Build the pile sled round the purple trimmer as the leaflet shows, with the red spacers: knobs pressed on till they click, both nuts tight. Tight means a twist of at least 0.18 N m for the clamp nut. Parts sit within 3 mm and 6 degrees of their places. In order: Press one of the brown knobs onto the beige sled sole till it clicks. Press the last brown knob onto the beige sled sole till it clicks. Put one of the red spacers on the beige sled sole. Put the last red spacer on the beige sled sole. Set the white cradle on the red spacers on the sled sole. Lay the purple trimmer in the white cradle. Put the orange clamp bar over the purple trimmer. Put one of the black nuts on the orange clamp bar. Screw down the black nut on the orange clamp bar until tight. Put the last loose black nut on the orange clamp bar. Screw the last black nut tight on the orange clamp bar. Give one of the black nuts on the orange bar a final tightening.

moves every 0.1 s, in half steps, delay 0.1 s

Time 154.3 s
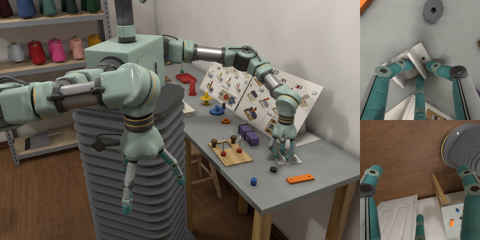C526 R473610396500600500537500593142t500418647i571541647m429541647e403561399 L596677526500600500401500486026t500520647i519489647m482489647e562589581

Lt500495500i496503500m504503500
Lt500495500i496503500m504503500
Lt500495500i496503500m504502500
Lt500495500i495502500m505502500
Lt500495500i495502500m505502500
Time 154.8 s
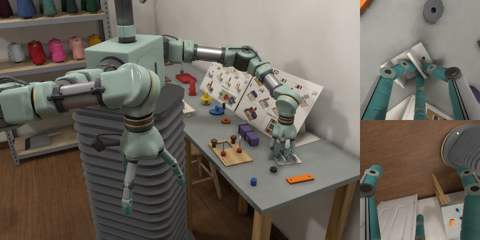C526 R473610396500600500537500593142t500418647i571541647m429541647e403561399 L596677526500600500401500486013t500513647i513492647m487492647e562589581

Lt500501500i495503500m505503500
Lt500501499i495504499m500501499
Lt500501499i495504499
Li495504499
Li499501499m501501500
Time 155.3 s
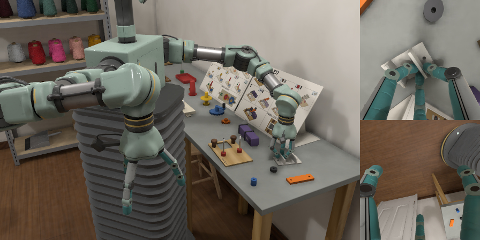C526 R473610396500600500537500593142t500418647i571541647m429541647e403561399 L596677526500600500401500486009t500515647i508495647m489493646e562589581

Lt500489495i488508492m513508493
Lt500479488i478514481m524514483
Lt500473483i472518474m529517476
Li474518476m525516479
Lt500475484m526516478
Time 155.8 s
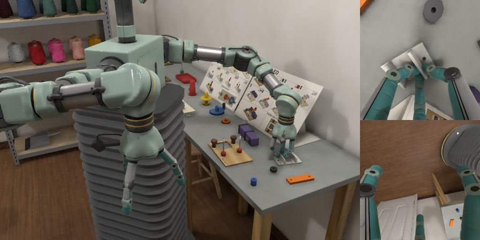C526 R473610396500600500537500593142t500418647i571541647m429541647e403561399 L596677526500600500401500486001t500512646i505496645m494495644e562589581

Lt500476485i473517476
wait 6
L497482503
L497466503
L493434504
L483412507
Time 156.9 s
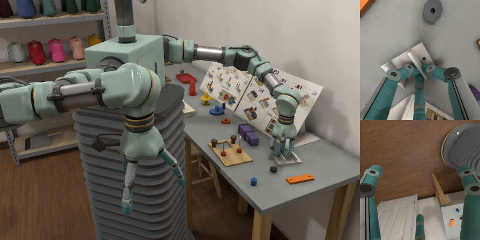C526 R473610396500600500537500593142t500418647i571541647m429541647e403561399 L596674526500600500401500486001t500512646i505496645m494495644e563586582

L464398511497496499500
L442402516
L413418523496492499500
L391436528496492499500
L372450532496490499500
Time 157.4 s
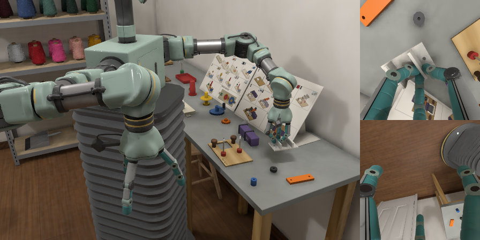C526 R473610396500600500537500593142t500418647i571541647m429541647e403561399 L586657528501600499401501484001t500512646i505496645m494495644e562574593

L362458535496490499500
L356462535496488499500
L356464537494488500500
L358466536494488500500
L364470534496490499500
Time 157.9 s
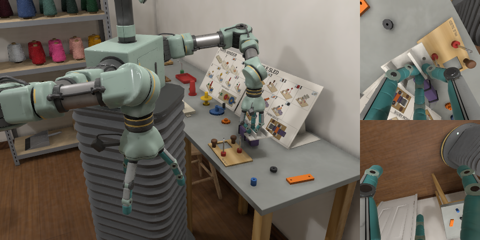C526 R473610396500600500537500593142t500418647i571541647m429541647e403561399 L560649534502600495403501477001t500512646i505496645m494496644e560569605

L384486530496492499500
L410504522496494501500
L444520515498496501500
L471526509
L489520505
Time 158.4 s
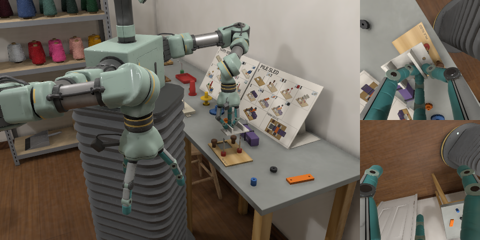C526 R473610396500600500537500593142t500418647i571541647m429541647e403560399 L541649538503600493404501472001t500512646i505496645m494496644e560571607

hold
hold
hold
hold
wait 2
L499502503501500502500
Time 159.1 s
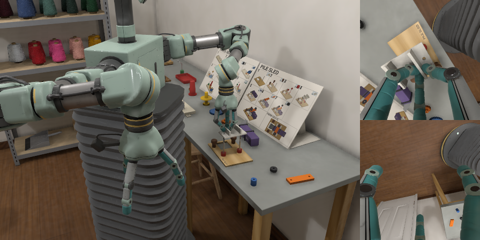C526 R473610396500600500537500593142t500418647i571541647m429541647e403560399 L540651539503600493404501472001t500512646i505496645m494496644e560572607

L498504501503500503500
L498508501506500505500
L500510500
L501512502505500503500
L501512502
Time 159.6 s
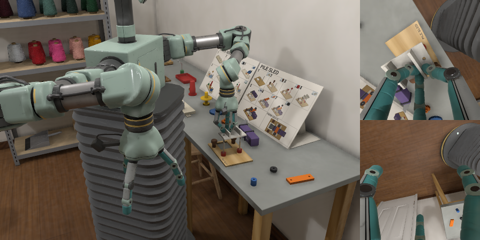C526 R473610396500600500537500593142t500418647i571541647m429541647e403560399 L540653538501600496404500472001t500512646i505496645m494496644e561573605

L499512503
L499510503
L499510503
L499510503
L499508503
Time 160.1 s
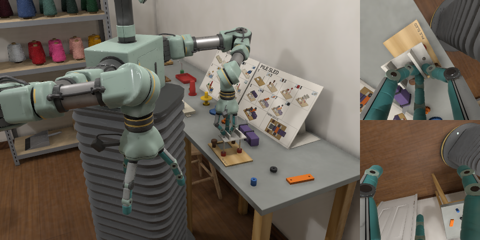C526 R473610396500600500537500593142t500418647i571541647m429541647e403560399 L540655539500600497404499472001t500512646i505496645m494496644e561574604

hold
hold
hold
L499506503
L499514503
L499532503
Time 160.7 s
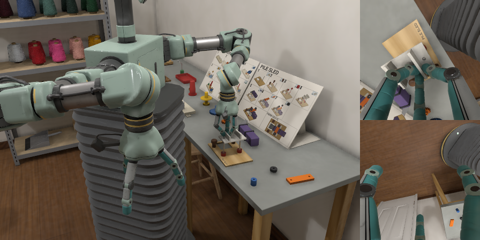C526 R473610396500600500537500593142t500418647i571541647m429541647e403560399 L540657539500600497404499472001t500512646i505496645m494496644e561576604

L499548503
L497562503
L497566503
L499558503
L499544503
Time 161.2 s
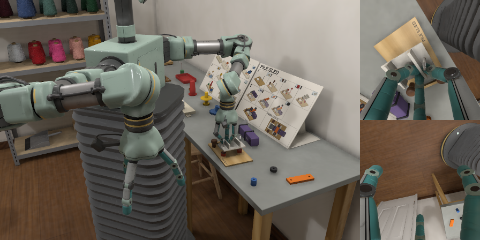C526 R473610396500600500537500593142t500418647i571541647m429541647e403560399 L540668539500600497404499472001t500512646i505496645m494496644e561583602

L499526503
Lt500482489i479514483m520512484
Lt500493497i492505495m507505496
Lt500501500i501500500m499500500
Lt500502500i502499500m498499500
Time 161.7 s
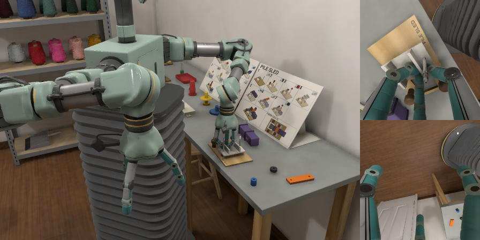C526 R473610396500600500537500593142t500418647i571541647m429541647e403560399 L540672539500600497404499472003t500513646i505495645m493495645e561586602

Lt500503500i503499500m498499500
Lt500504500i503499500m497499500
Lt500505500i509496500m494497501
Li509496501m493497501
Lt500501500i507497501m494498501
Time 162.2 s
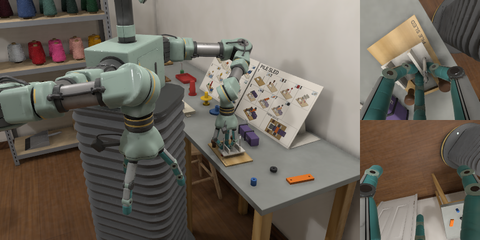C526 R473610396500600500537500593142t500418647i571541647m429541647e403560399 L540672539500600497404499472017t500519646i513491645m488492645e561586602

Li503499501m496499501
hold
hold
L499484503
L499464503
L501430502
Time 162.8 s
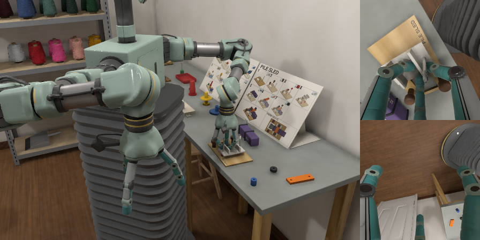C526 R473610396500600500537500593142t500418647i571541647m429541647e403560399 L540670539500600496404499472021t500519646i516490646m484491646e561585602

L502402506
L511394515
L522402529t500505500i505498500m495497500
L538434549501502502500t500513500i512494500m488493500
L554466567503504501500t500521500i519490500m482489500
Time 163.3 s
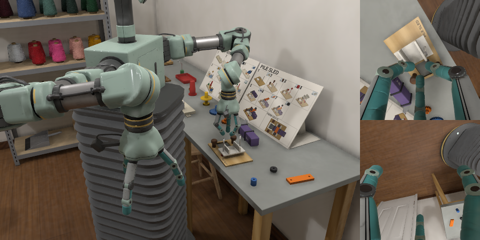C526 R473610395500600500537500593142t500418647i571541647m429541647e403560399 L543653542501600496404500472030t500524646i520488646m480489646e560572609

L573502586503506501500t500525500i523487500m478487500
L584526600504506501500t500523500i521488500m479488500
L592540607504506499500
L593546609504506499500
L586544601502506499500i503498500
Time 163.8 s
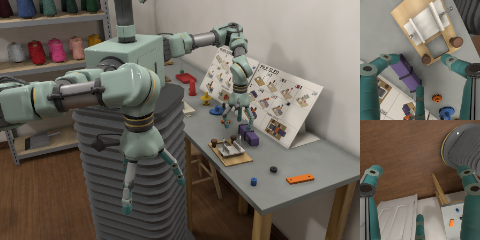C526 R473610396500600500537500593142t500418647i571541647m429541647e403561399 L559656559500600498403499476089t500553646i545474647m455474646e553572626

L574540590502506499500
L557528568
L538520549
L521510527502502499500
hold
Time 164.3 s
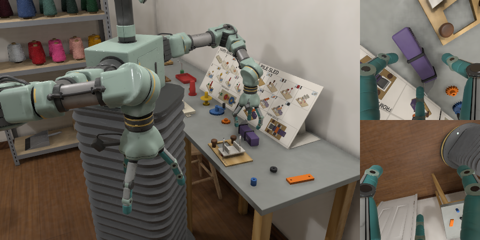C526 R473610396500600500537500593142t500418647i571541647m429541647e403561399 L571663573500600499402499478091t500554646i546473647m454473646e549575634

hold
L499498503
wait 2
L498512501
L498528501
L498546501
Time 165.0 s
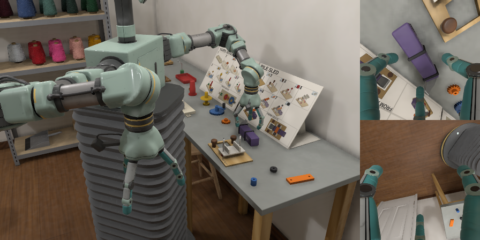C526 R473610396500600500537500593142t500418647i571541647m429541647e403560399 L571664573500600500402500479091t500554646i546473647m454473646e549576633

L499552503
L499546503
L499534503
L499518503499502498500
L498508501
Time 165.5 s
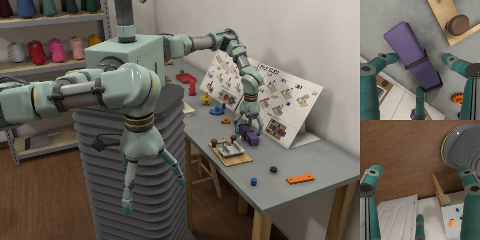C526 R473610396500600500537500593142t500418647i571541647m429541647e403560399 L571673573500600500402500479091t500554646i546473647m454473646e550580632

hold
hold
hold
Lt500491500i493504500m508504500
Lt500488500i490506500m511506500
Lt500488500i490506500m511506500
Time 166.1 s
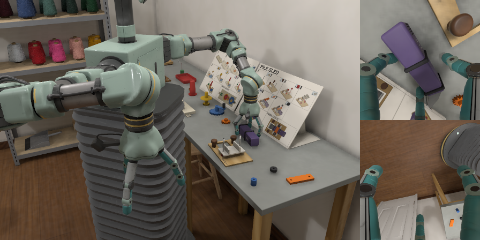C526 R473610396500600500537500593142t500418647i571541647m429541647e403560399 L571673573500600500402500480084t500549647i544475647m457475646e550581632

Lt500488500i490506500m510506500
Lt500489500i490506500m499500500
Lt500499500i497502500m502502500
Lt500496499i493504498m508506498
Lt500492497i489507496m515509496
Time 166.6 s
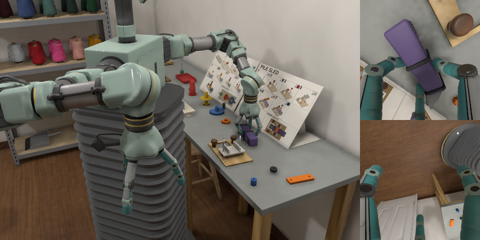C526 R473610396500600500537500593142t500418647i571541647m429541647e403561399 L571673573500600500402500480060t500536647i532481647m465479646e550581632

Lt500488497i485509495m517510495
Lt500488497
Lt500486496i488510496m507507498
Lt500485496i490512496m503507499
Li491513496
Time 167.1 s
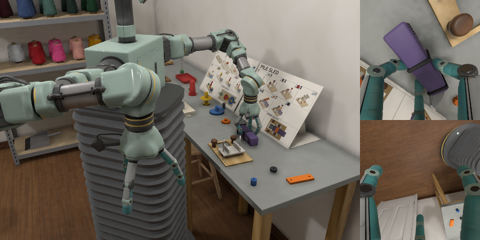C526 R473610396500600500537500593142t500418647i571541647m429541647e403561399 L571673573500600500402500480046t500534646i525482646m477484644e550581632

Lt500487497
Li492514496m503508499
hold
L499496503i493515495
L497484503
L497468503498498501500t500486496m501507499
L494444506492494502500
L488430510487486504500i494513496m500506499
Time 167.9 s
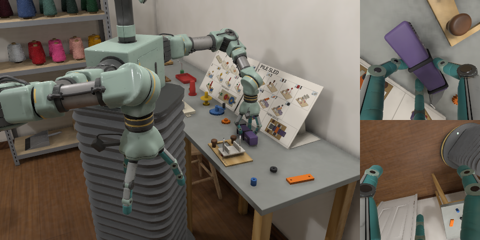C526 R473610396500600500537500593142t500418647i571541647m429541647e403561399 L571671573500600500402500479046t500536647i526484645m477486645e549579633

L478430517476474510500
L468444525466464517500
L460466533458454526500i495513496m499506499
L455482537453450531500
L452492540451448536500
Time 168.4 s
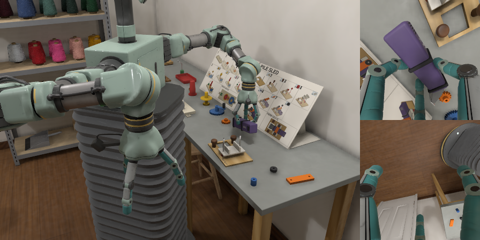C526 R473610396500600500537500593142t500418647i571541647m429541647e403561399 L566661576492598480409485462046t500536647i526484645m477486645e537579649

L452496540450448541500
L451496538451448545500m499507499
L451496538452450548500
L451498536455454552500
L451498538457456555500m498508499
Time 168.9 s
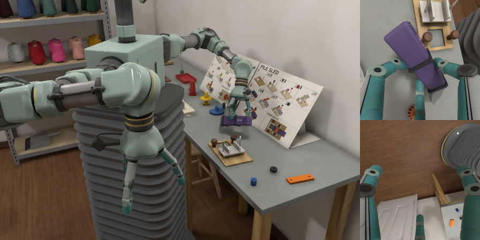C526 R473610396500600500537500593142t500418647i571541647m429541647e403560399 L556660583479581445436446445046t500536647i526484645m476486645e522583661

L451500536458460559500
L452504534460464559500
L459516530464470553500
L465530523472478544500t501484495i494512497
L476546516481484533500
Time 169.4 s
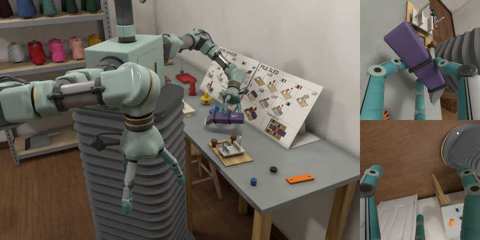C526 R473610396500600500537500593142t500418647i571541647m429541647e403560399 L547662589471553421476416452046t500536647i526484645m476486645e517586664

L484556509488492523500
L491554505493496513500e534528475
L494542502e529522478
L496524501e521512485
hold
